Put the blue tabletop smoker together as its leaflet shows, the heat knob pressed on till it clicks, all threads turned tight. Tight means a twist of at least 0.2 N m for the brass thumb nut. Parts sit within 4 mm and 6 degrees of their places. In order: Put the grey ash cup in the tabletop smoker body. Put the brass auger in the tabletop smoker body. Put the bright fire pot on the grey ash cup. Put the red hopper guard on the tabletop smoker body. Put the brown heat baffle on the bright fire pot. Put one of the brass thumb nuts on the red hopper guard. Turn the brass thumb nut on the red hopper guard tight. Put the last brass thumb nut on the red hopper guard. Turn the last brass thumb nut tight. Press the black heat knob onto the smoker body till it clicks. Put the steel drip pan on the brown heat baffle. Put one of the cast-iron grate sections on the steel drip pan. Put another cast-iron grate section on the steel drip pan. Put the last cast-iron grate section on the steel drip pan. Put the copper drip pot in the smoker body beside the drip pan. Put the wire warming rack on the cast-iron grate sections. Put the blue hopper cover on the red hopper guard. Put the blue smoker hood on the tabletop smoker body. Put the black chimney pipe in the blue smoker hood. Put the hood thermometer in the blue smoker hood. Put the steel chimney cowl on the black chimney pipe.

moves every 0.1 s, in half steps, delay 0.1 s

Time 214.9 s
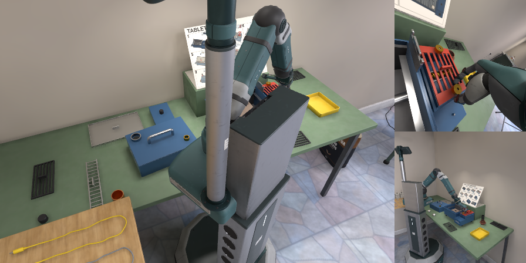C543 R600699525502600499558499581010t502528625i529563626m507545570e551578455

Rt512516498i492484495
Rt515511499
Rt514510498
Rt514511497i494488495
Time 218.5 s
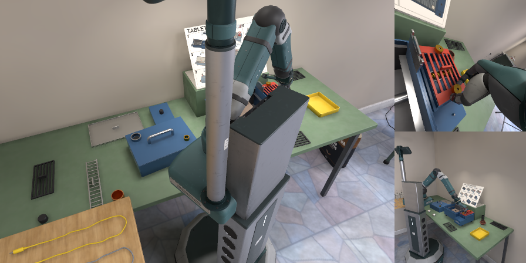C543 R600699525502600499558499581016t514525625i517566626m507545570e551578455

Rt489508500i511493500
Rt497509499i503491499
Rt507513499i495487497
Rt512516497i491483494
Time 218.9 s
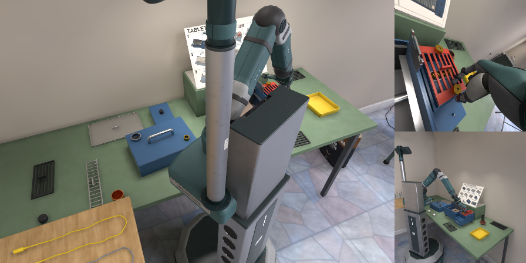C543 R600699525502600499558499581006t500532625i531560626m507545570e551578455

Rt514511499i493487496
Rt514511498i494488495
hold
Rt514512496i494487494
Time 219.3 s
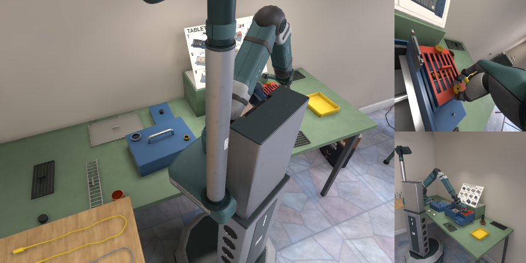C543 R600698525502600499558499581004t504533625i527558626m507545570e551578455

Rt514514496
Rt514515495i494486494
Rt513516495
Rt513517494i496484493
